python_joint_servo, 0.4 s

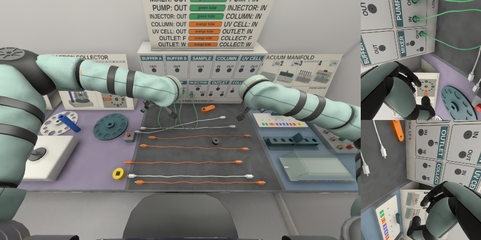R joints 62 66 -51 124 92 -145 90, 473 -320 1037, -4 -73 -69, 99 8 -14, 13, tips 14 22 90, 14 58 91, 6 37 62. L joints 100 42 -89 110 114 -141 121, 474 152 1035, -8 71 -70, -99 3 14, 13, tips 14 -21 91, 14 -58 91, 5 -36 62. Torso joints 270. Base. Head 0 46. Camera 124 -1 1390, 62 0 -78, 0 -100 0
right.servo_j([1.080, 1.144, -0.889, 2.169, 1.604, -2.525, 1.576])
right.gripper.move(0.013)
right.move_thumb(0.014, 0.022, 0.090)
right.move_index(0.014, 0.058, 0.091)
right.move_middle(0.006, 0.037, 0.062)
left.servo_j([1.750, 0.733, -1.553, 1.929, 1.995, -2.461, 2.104])
left.gripper.move(0.013)
left.move_thumb(0.014, -0.021, 0.091)
left.move_index(0.014, -0.058, 0.091)
left.move_middle(0.005, -0.036, 0.062)
torso.move(0.270)
base.move(0.000, 0.000, 0.000)
head.move(0.001, 0.802)

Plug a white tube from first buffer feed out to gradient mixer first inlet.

right.servo_j([1.067, 1.194, -0.882, 2.167, 1.629, -2.511, 1.615])
right.move_index(0.014, 0.057, 0.091)
right.move_middle(0.006, 0.037, 0.061)
left.servo_j([1.775, 0.720, -1.579, 1.911, 2.034, -2.453, 2.151])
left.move_thumb(0.014, -0.021, 0.090)
left.move_middle(0.005, -0.037, 0.062)
